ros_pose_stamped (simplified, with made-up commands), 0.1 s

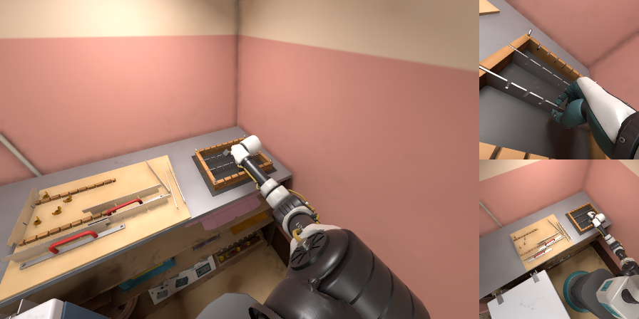R 553 -551 48, 11 -5 -99, 92 -38 12, 5, tips 15 32 124, 16 61 126, 7 43 70, -10 41 62, -22 40 55. Base. Head -45 38. Camera 67 -67 630, 53 -56 -64, -71 -70 2
pose: {position: {x: 0.5528, y: -0.5511, z: 0.0485}, orientation: {x: 0.830, y: 0.554, z: 0.030, w: 0.053}}
gripper: {position: 0.0053}
thumb: {thumb_x: 0.0151, thumb_y: 0.0321, thumb_z: 0.1241}
index: {index_x: 0.0156, index_y: 0.0614, index_z: 0.1257}
middle: {middle_x: 0.0066, middle_y: 0.0434, middle_z: 0.0697}
ring: {ring_x: -0.0101, ring_y: 0.0409, ring_z: 0.0624}
little: {little_x: -0.0220, little_y: 0.0396, little_z: 0.0551}
base: {forward: 0.0000, left: 0.0000, turn_left: 0.000}
head: {pan: -0.794, tilt: 0.665}

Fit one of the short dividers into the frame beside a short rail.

pose: {position: {x: 0.5527, y: -0.5511, z: 0.0612}, orientation: {x: 0.830, y: 0.554, z: 0.031, w: 0.053}}
gripper: {position: 0.0047}
thumb: {thumb_x: 0.0151, thumb_y: 0.0325, thumb_z: 0.1241}
index: {index_x: 0.0156, index_y: 0.0608, index_z: 0.1257}
middle: {middle_x: 0.0066, middle_y: 0.0439, middle_z: 0.0725}
ring: {ring_x: -0.0102, ring_y: 0.0405, ring_z: 0.0651}
little: {little_x: -0.0220, little_y: 0.0398, little_z: 0.0578}
base: {forward: 0.0001, left: 0.0001, turn_left: 0.000}
